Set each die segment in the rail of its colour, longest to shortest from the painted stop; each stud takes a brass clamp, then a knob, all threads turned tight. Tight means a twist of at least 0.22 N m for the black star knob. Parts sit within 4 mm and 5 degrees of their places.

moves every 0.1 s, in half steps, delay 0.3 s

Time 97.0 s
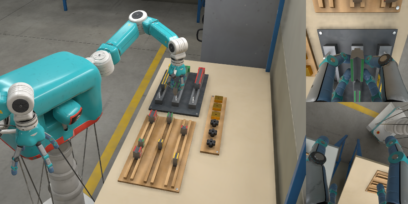C535 R409682442499600500565500576126t500427623i572500623m500572623r428500623e341650429 L526723613500600500414500450028t500521622i520500622m500480622r479500622e477663666

L515524561
L509538532
L503536512
L499524503
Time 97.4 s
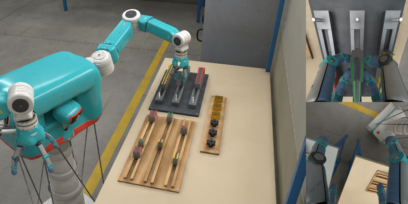C535 R409682442499600500565500576126t500427623i572500623m500572623r428500623e341650429 L531727632500600500414500450028t500521622i520500622m500480622r479500622e470664671

L497512499
hold
hold
hold
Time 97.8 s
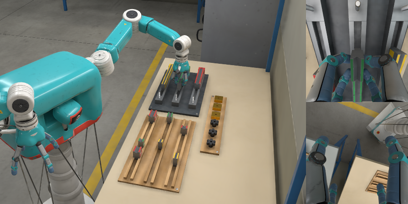C535 R409682442499600500565500576126t500427623i572500623m500572623r428500623e341650429 L531734634500600500414500450028t500521622i520500622m500480622r479500622e471664670

L498496501
L499502503502498499500
L498506504
L499506503
L499506503499500498500
L498506501
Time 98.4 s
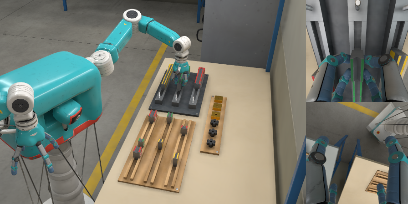C535 R409682442499600500565500576126t500427623i572500623m500572623r428500623e341650429 L532735634500600501414501449028t500521622i520500622m500480622r479500622e471664670

L498506501
L500504500
L500504500
L500502504
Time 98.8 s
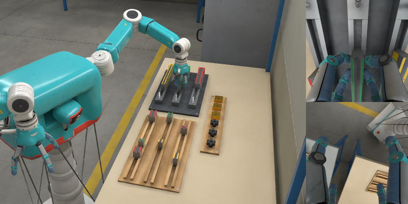C535 R409682442499600500565500576126t500427623i572500623m500572623r428500623e341650429 L531737634501600500414501449028t500521622i520500622m500480622r479500622e471664670

L499500506
Li464501474m499535474r537501474
Li464501474m499535474r537501474
Li464501474m499535474r537501474
